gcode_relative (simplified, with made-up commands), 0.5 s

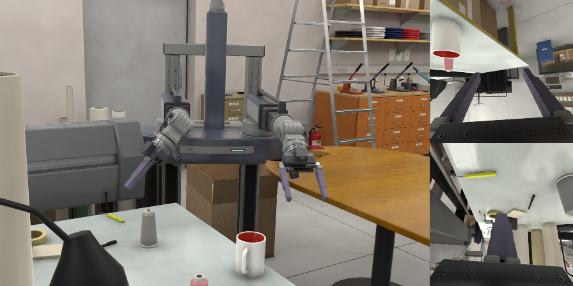R 560 -289 122, 36 -62 -70, 86 50 1, 0. L 794 170 166, 86 0 -51, 0 100 0, 80. Camera 1904 -151 534, -98 8 -21, 7 100 2

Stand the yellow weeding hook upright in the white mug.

T1 G91 G1 X-19.0 Y-9.4 Z-12.8 A4.5 B1.2 C-17.0 S51.2
T2 G91 G1 X-0.1 Y0.0 Z0.0
